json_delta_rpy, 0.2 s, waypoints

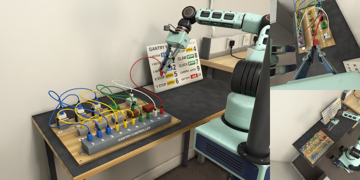R 478 -42 203, -3 57 -82, 100 3 -1, 13. Base. Camera -309 676 514, 76 -53 -37, -58 -82 -1

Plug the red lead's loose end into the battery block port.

{"arm": {"position": {"x": -3.3, "y": 43.9, "z": -39.0}, "rotation": {"roll": 2.8, "pitch": 0.5, "yaw": -0.5}, "grip": 0.00}, "base": {"forward": 0.0, "left": 0.1, "turn_left": 0.0}}
